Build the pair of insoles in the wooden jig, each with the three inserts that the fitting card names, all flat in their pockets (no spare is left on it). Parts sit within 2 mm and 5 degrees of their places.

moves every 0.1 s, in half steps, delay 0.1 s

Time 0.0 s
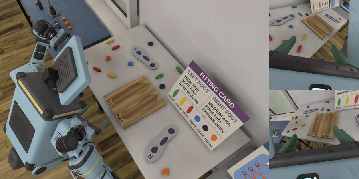C558 R445743362543542580583516447110e463776286 L399748470580548465463493407110e330783528

hold
R500496500 L500496500
R498486498e498486498 L498484498e496484497
R498472498e498474498 L498470498e491470495
R498460498e496462497 L498460500e491460495
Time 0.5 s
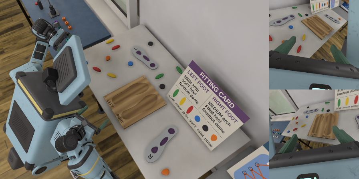C558 R444740362543542580583516447110e463773286 L399744470580548464463493407110e329779527

R498452500e491456493 L498454500e495454493
R498446500500500498500e487452490 L500448500e499450494
R500450500e489454492 L500450500500500498500e499454494
R502458500e495460495 L500456500e495458495
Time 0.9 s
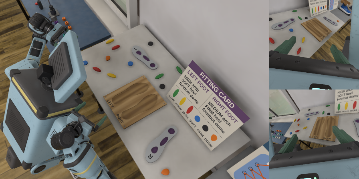C558 R444728362543541580584515447110e460762284 L399733470580548465463493407110e329768526

R500462500e497464495 L500460500500500500500e495460495
R500462500e495464495 L500462500e497460495
R500464500e496466497 L502466500e497466495
R500462502e496464497 L502464500e497464495
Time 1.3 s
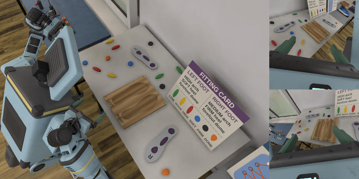C558 R444720362543541580584515447110e459754283 L399724470580548465463494407110e328760525

R502460502e495462495 L500460500e497460495
R502464500e496466497 L500464500e496464497
R500468500e498468498 L500468500e496468497
R500468500e496468497 L502468502e496468497
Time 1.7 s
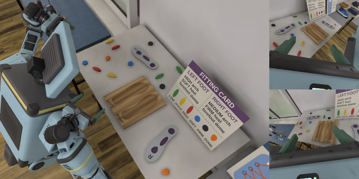C558 R444711362543541580584515447110e458746282 L399715470580548465463493407110e327752524

R502472500e498472498 L502474502e494472497
R502484502500500502500e508482503 L502486502500500502500e492482497
R502496502
hold
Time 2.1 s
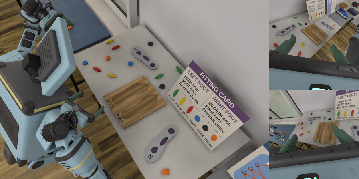C558 R444708362543542580584516447110e459742283 L399712470580549464463493407110e326748523

hold
hold
hold
L500500500 B504499500
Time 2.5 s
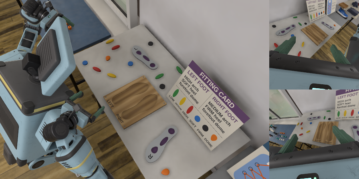C558 R444708362543542580584516447110e459742283 L399712470580549464463493407110e326748524

B515495500
B529490500
B542485500
B549483500
